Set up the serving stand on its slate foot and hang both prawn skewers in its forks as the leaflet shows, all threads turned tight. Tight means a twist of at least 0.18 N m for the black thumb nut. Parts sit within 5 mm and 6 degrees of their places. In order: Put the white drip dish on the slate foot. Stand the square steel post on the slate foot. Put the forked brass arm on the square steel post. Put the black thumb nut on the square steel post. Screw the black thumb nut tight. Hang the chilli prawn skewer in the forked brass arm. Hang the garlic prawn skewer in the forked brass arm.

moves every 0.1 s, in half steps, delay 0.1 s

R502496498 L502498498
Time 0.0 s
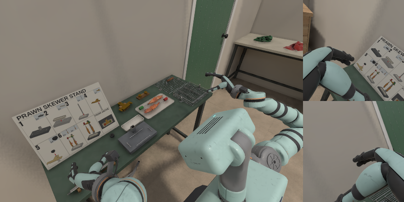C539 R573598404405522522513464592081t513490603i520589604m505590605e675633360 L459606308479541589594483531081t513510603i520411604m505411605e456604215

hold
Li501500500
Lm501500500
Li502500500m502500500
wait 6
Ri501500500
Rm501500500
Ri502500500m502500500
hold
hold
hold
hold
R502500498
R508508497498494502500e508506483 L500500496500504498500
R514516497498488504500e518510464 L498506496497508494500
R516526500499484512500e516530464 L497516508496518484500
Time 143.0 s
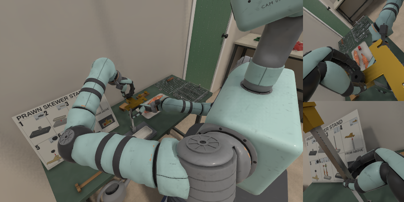C539 R477644395432531434431500572007t513530605i520550605m506550605e597643405 L476609394500600500443500418022t512479605i520444605m505444605e459581305

Lt502477492i499510497m500508496
Lt502482495i499508498m500507497
Li499508498m499507497
hold
L502496498500504500500
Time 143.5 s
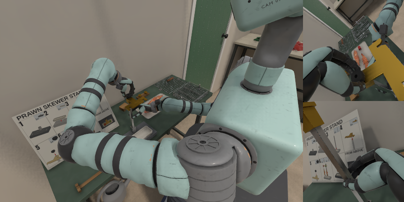C539 R477644395432531434430500572007t513530605i520550605m506550605e597643405 L476609394500600500443500418019t512477604i520444605m506445605e459581305

L502496498500534500500
L502496500500566502500
L502498500500578502500i499510497m500507497
L504498500500576500500t500481493i498511496m500508497
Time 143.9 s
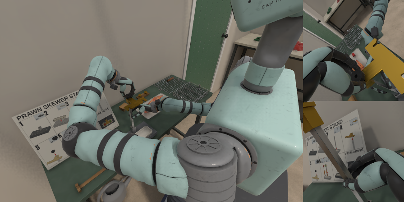C539 R477644395432531434431500572007t513530605i520550605m506549605e597643405 L476609393499600500423500436019t514476604i520444605m504445604e461581310

L504496500500548500500t497479492i498512496m501508497
Lt495478491i498513496
Lt493479492
hold
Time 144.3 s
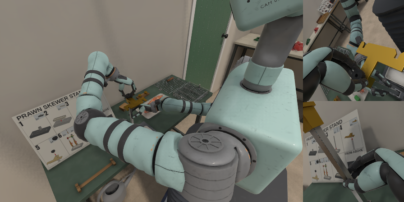C539 R477644395432531434431500572007t513529605i520549605m506549605e597643405 L476609394500600500406500467017t519475604i519444605m505447604e464579319

Lt496484495i499510497m500505498
Lt498494498i500503499m500502499
Lt500501500i500499500m500499500
Li500499500m500498500
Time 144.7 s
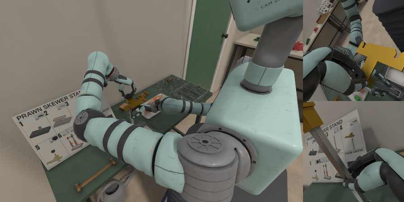C539 R477644395432531434431500572007t513530605i520549605m506549605e597643405 L476609394500600500406500466017t520476604i519444605m505447604e464579319

Rm499493497 Lt499502500i500498500m500497500
Lt499502500i500498500m500497500
Lt498506500i500494500m500494500
Rt502519493 Lt495507500i500496500m501493501
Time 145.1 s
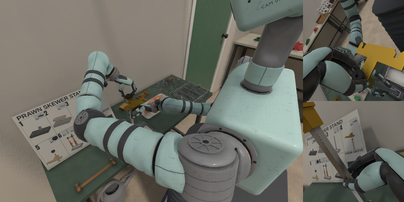C539 R477644395432531434431500572007t513530605i520549605m505549605e597643405 L476609394499600500406500467023t520478604i519441605m504444604e464579319

Lt494505500
Li501499500
Lt497501500
hold
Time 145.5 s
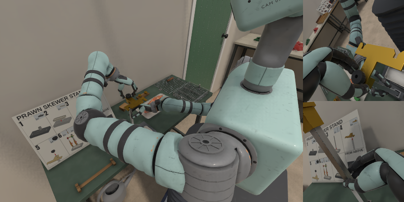C539 R477644395432531434431500572007t513530605i520549605m505549605e597643405 L476609394500600500406500467034t515484604i519437605m505438605e464579319

hold
Lt499500500
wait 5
R502496500
hold
R502496500
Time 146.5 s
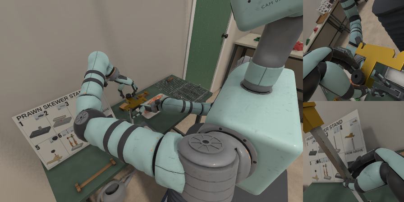C539 R477644395432531434431500572007t513530605i520549605m505549605e597643405 L476609394500600500406500467035t513484604i520437605m505437605e464579319

hold
hold
Rt502514495i499495498m500494497 L502486498t500503500i500497500m500497500
Rt501505498i500498499m500498499 L502474498
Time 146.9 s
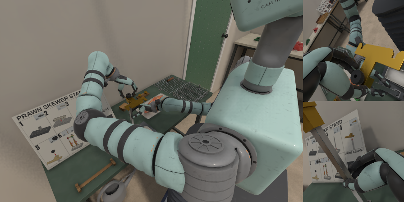C539 R478644395432531434431500572007t513530605i520549605m505549605e597643405 L476608394500600500406500467035t513484604i520437605m505437605e464579319

Rt500499500i500501500m500501500 L502466498i500498500
Rt500499500i500501500m500501500 L502460498t500501500
R504496500t500499500i500502500m500502500 L502464498
R504496502t500498500i500503500m500503500 L502472498
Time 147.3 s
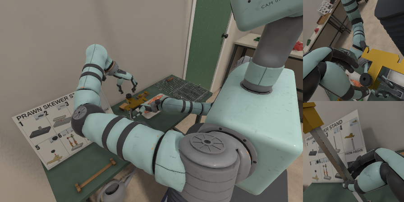C539 R478644395432531434431500572011t512528605i520551605m505551605e597643405 L476601394499600500406499467040t513487604i520435605m505435605e464574319

R511492509t500494499i500506500m500506500 L502484498
R520488516t501488499i500511500m500510500 L502494498
R529486525t501488499m500509500
R537482532t500493500
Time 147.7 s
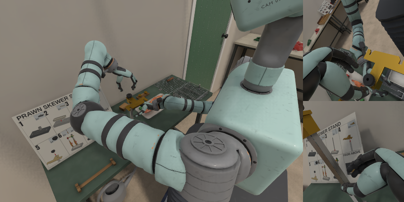C539 R481643398432531434431500572026t513520604i520559605m505558605e599642407 L476599394500600500406500467040t513487604i520435605m505434605e464572319

R542474536
R540468540i500502500m500502500
R538454542t500494500i500507500m500507500
R537440546t500493500i500508500m500508500
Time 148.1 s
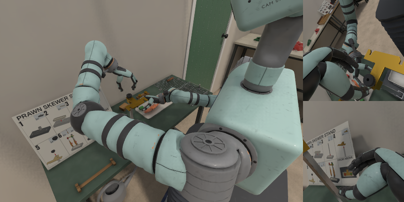C539 R489637407431531434431500572035t513515605i520563605m505563605e607638415 L476599394500600500406500467040t513487604i520435605m505434605e464572319

R537430548
R535424549
R535420551
R535418551
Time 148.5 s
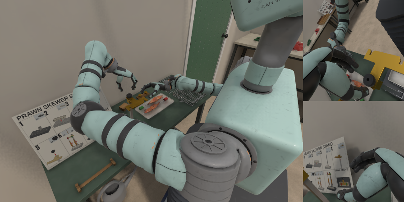C539 R498622419432531434431500572049t513509605i520570605m505570605e615628427 L476599394500600500406500467040t513487604i520435605m505434605e464572319

R535416551
R536416553
R535416551
R535418551
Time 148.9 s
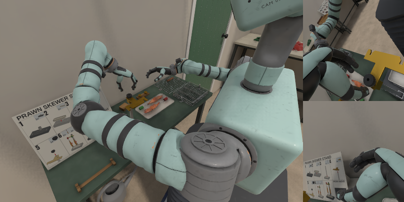C539 R506604431432531434431500572049t513508605i520571605m505570605e622611440 L476599394500600500406500467040t513487604i520435605m505434605e464572319

R537418550e532426521
R537418550e525442511
R535418551e519452508
R535418551e513464505
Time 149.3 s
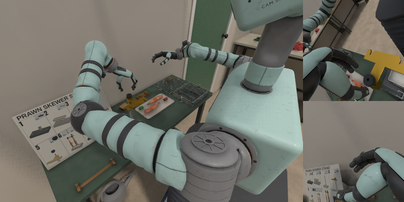C539 R514586444432531434431500572049t513508605i520571605m505570605e630594445 L476599394500600500406500467040t513487604i520435605m505434605e464572319

R535420551e508474503
R533426545
R526440534
R516456522
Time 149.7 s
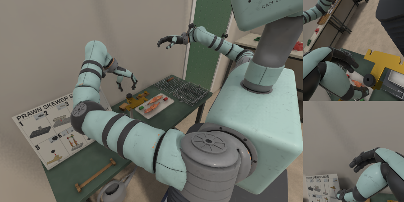C539 R521569455432531434430500572049t513508605i520571605m505570605e632586446 L476599394500600500406500467040t513487604i520435605m505434605e464572319

R509476511
hold
hold
hold
hold
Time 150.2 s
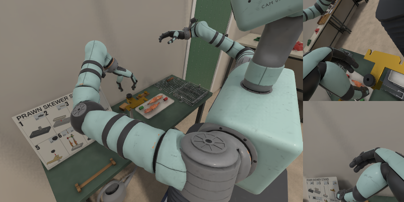C539 R523566458432531434431500572049t513508605i520571605m505570605e632584447 L476599394499600500406500467040t513487604i520435605m505434605e464572319

hold
R499498494 L500496496
hold
L500498496
R502496496
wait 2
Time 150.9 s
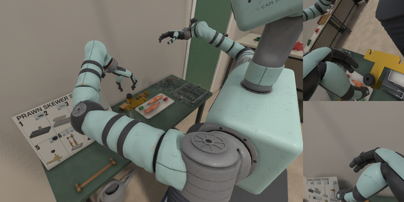C539 R523566457432531434431500572049t513508605i520571605m505570605e632584447 L476599394499600500406500467040t513487604i520435605m505434605e464572319

B500495498
B499487495
B499477493
L509496505 B499468490
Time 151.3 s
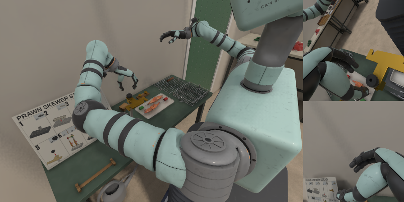C539 R525565459431532435431500573049t513508605i520571605m505570605e635584448 L478599397500600501405500468040t513487604i520435605m505434605e466572322

B498460487
B497453485
B497448483
B496443481
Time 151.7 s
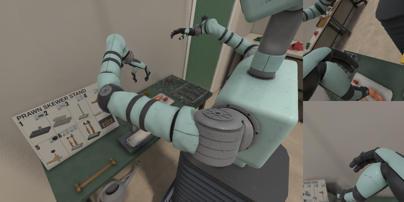C539 R540566475429531437434500575049t513508605i520571605m505570605e650584460 L491599414500600500404500471040t513487604i520435605m505434605e476572340

B496439480
B496437479
B496437479
B496438480
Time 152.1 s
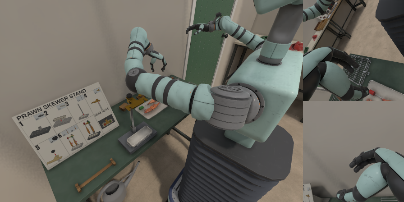C539 R566566498425531442439500579049t513508605i520571605m505570605e674584476 L513599439500600500403500477040t513487604i520435605m505434605e493572367

B496440480
L497496492500500500500 B497444481
B497450484
L497498492 B497456486
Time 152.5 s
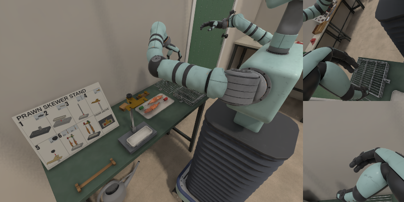C539 R597566522421531447444500583049t513508605i520571605m505570605e700584490 L540598467499600500401499484040t513487604i520435605m505434605e512572393

B498463488
B499471490
B499480493
B499490497
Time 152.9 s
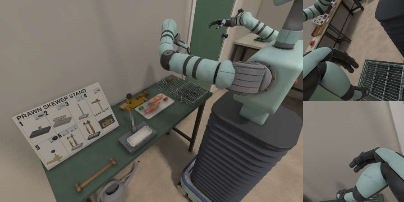C539 R613566533419531450447500585049t513508605i520571605m505570605e716583499 L554599480499600500401499487040t513487604i520435605m505434605e525572408

hold
hold
hold
hold
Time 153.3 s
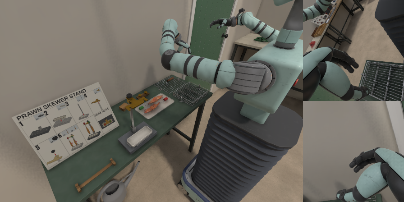C539 R613565532419531450447500585049t513508605i520571605m505570605e719583500 L555599480500600500401500488040t513487604i520435605m505434605e527572410

hold
L502510500500490504500
L492526497503480506500t500493500i500503500m500503500
L483542494505470508500t500498500i500501500m500501500
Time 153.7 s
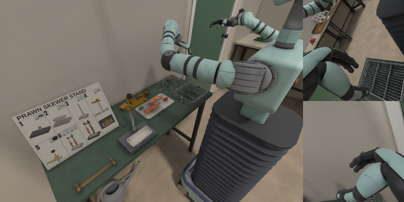C539 R615566534419531450447500585049t513508605i520571605m505570605e719584500 L555601481497600500402497482040t513487604i520435605m505435605e527573410

R495494490 L481554492507460509500t500491499i499504499m500504499
L479560492507454511500t500502500i499500500m500500501
L481562496507454513500i500499500m500499500
L486558497505454514500
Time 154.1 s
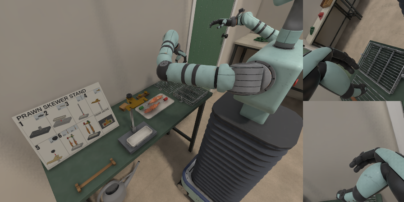C539 R614565533419531450447500585049t513508605i520571605m505570605e719584500 L550614480489599502413491452032t513482604i519437605m505437605e522581402

L486556497505454514500m500499500
L483556496507456513500
L481554494505454514500
L483552494505454514500
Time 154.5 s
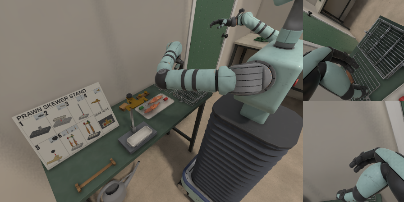C539 R614566533419531450447500585049t513508605i520571605m505570605e719584500 L546627480478598500436486425037t513485604i520436605m505435605e520588395

L483550494505454514500
L483550496505454514500
L485552495506452516500
L487552495506452516500
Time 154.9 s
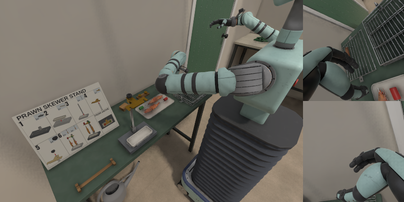C539 R614566533419531450447500585049t513508605i520571605m505570605e719584500 L542639480469595494469484406037t513485604i520436605m505435605e520593392

L488548497506454516500
L488548497504454516500
L488548497504452516500
L488546497504454516500
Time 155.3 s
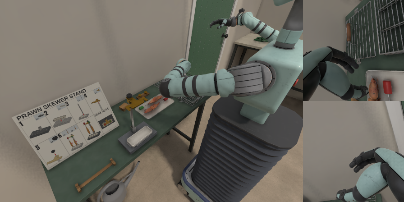C539 R614566533419531450447500585049t513508605i520571605m505570605e719584500 L539651479463592485506486401037t513485604i520436605m505435605e525600395

L490544499504456516500
L490544499504454516500
L490544499504454516500
L490544497504456516500
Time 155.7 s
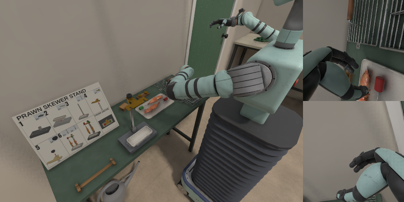C539 R614566533419531450447500585049t513508605i520571605m505570605e719584500 L536661479460588474542492410037t513485604i520436605m505435605e533608400

L490542497504458516500
L492534497503466512500
L494520499501476510500
L498508496501488506500
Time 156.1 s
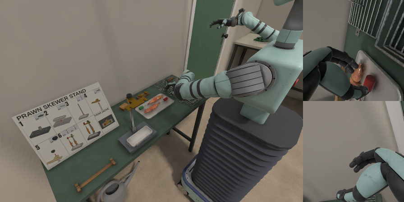C539 R614566533419531450447500585049t513508605i520571605m505570605e719584500 L534670479461585464566499425037t513485604i520436605m505435605e545614407

L500500496
L500498496500500500500
hold
L500498496
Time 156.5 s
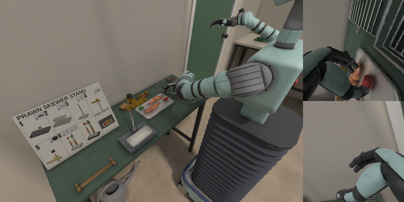C539 R614566533419531450447500585049t513508605i520571605m505570605e719584500 L534671479461584463569500427037t513485604i520436605m505435605e547615408

L497502494
L493508493
L491512489
L491516487
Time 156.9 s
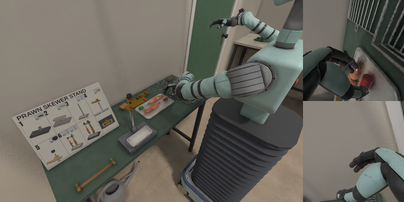C539 R614566533419531450447500585049t513508605i520571605m505570605e719584500 L533673478461584463569500427037t513485604i520436605m505435605e547615408

L489518487
L489516487502498498500t500497500i500502500m500503500
L491512489t500495500i500504500m500505500
L493510491i500504500m500505500
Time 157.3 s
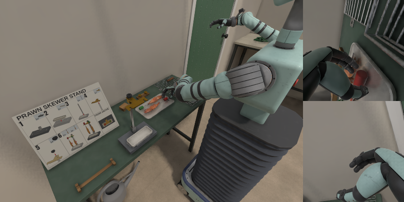C539 R614566533419531450447500585049t513508605i520571605m505570605e719584500 L531677476462585463569500428035t513484604i520436605m505437605e546616406

Lt500496500i500504500m500505500
Lt500496500i500504500m500505500
L500500496i500504500m500505500
Lt500496500i500504500m500505500
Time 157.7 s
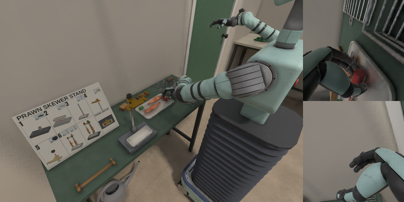C539 R614566533419531450447500585049t513508605i520571605m505570605e719584500 L530678476462585463569500428025t513479604i520440605m505443605e546616405

Lt500496500i500504500m500505500
Lt500496500i500504500m500505500
Lt500501500i500505500m500500499
Li501505500m500500499
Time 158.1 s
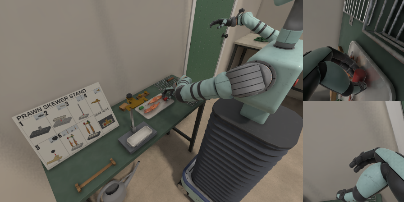C539 R614566533419531450447500585049t513508605i520571605m505570605e719584500 L530678476462585463569500428020t513477605i519444605m506447606e546616405

Li501505500
L502498496i501505500
L502482498505500493500i500506500
L502462498513500485500t500495499i500502499m500501500
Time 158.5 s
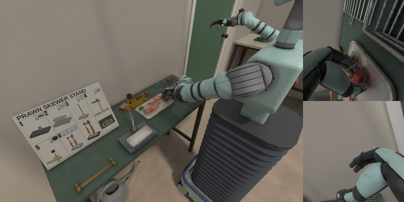C539 R614566533419531450447500585049t513508605i520571605m505570605e719584500 L530677475463585464569500428020t513479605i520448606m506446605e546616405

L502442500520500478500t501490498i499502499m500503499e457486470
L504430500524500475500t501486497i499503498m500505498e452484467
L504424500526500475500t501487497i499506498e458486466
L502426500525500473500t501487497i499508498m499506498e464486465
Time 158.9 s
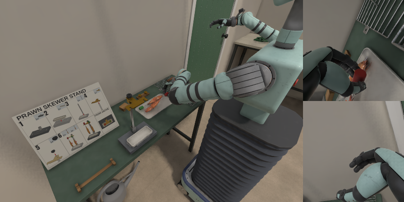C539 R614566533419531450447500585049t513508605i520571605m505570605e719584500 L531665476477595478569500428017t513477604i520447606m506447605e537614398

L502428502525500473500e469486469
L502432502525500473500
L502436500523500473500i498507497m500505498
L502436498523500473500
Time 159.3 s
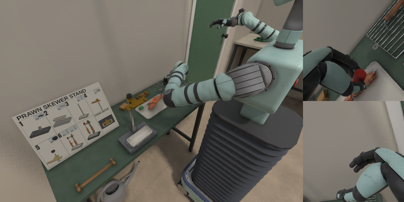C539 R614566533419531450447500585049t513508605i520571605m505570605e719584500 L533650478498600498569500428016t513477605i521448606m505448605e529612390

L502438498525500473500
L500440498527500473500
L500444498525500473500
L500448496523500473500
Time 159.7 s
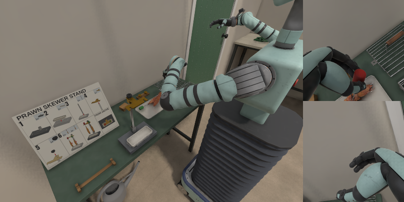C539 R614566533419531450447500585049t513508605i520571605m505570605e719584500 L534637479518597517569500428016t513477605i520448605m505448605e525611383

L500450496525500473500t502489497i499506499m500504499
L500450498525500473500t502488496i499506498m500504498
L498446498525500473500t502487496m500505498
L498446496525500473500t501492498i500505499m500503499
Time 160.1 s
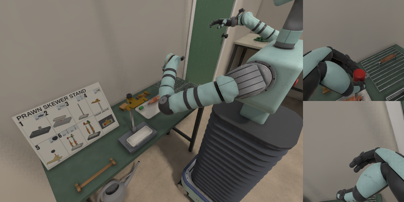C539 R614566533419531450447500585049t513508605i520571605m505570605e719584500 L534625479537586535569500428016t513476604i520448605m506448605e523611377

L500446496525500473500t501490497i499506498m500504498
L500448496526500475500t501489497i499507498
L500454496522498480500t501487497m499505498
L500464496516500482500t501489497i499506498m499504499
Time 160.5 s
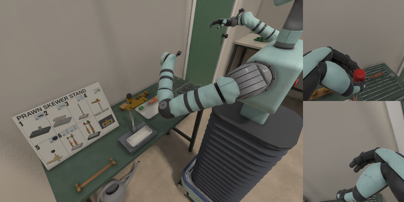C539 R614566533419531450447500585049t513508605i520571605m505570605e719584500 L534613480552569550569500428016t513477604i520448605m506448604e523612372

L500480496509500489500t501491498i499505499m500503499
hold
Lm500503499
hold
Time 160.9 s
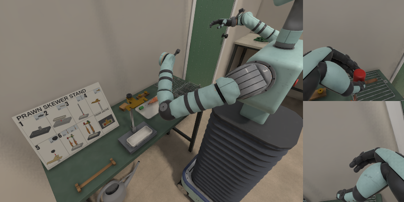C539 R614566533419531450447500585049t513508605i520571605m505570605e719584500 L534610480556563554569500428017t513477604i520447606m506447605e524613371

L499496494
L497496474502502500500
L495496450502504500500
L492496424504506500500
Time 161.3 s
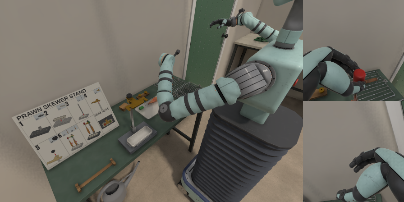C539 R614566533419531450447500585049t513508605i520571605m505570605e719584500 L534610476557562554569500427017t513477604i520447606m505447605e523613369

L488494407506506499500t501490498i499506498
L487494395506508499500t501489497i499507497m500504498
L487494391506508499500t501487496i499508497m500505498
L485494393504508500500
